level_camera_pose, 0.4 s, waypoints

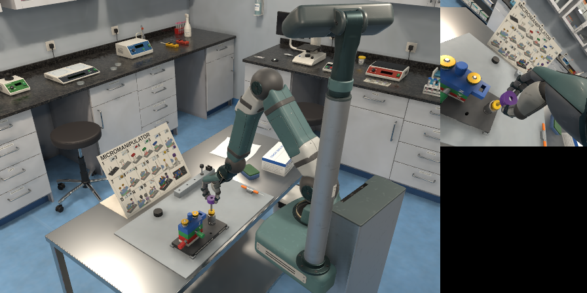R -36 965 1301, 0 100 0, -69 0 72, 30, tips 15 23 124, 25 67 126, 6 68 125. Base. Camera 1125, 0 49 87, 100 0 0
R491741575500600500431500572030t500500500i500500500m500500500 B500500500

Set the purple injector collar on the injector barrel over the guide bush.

R491747575498600498433500575015t502518495i498490498m500490497
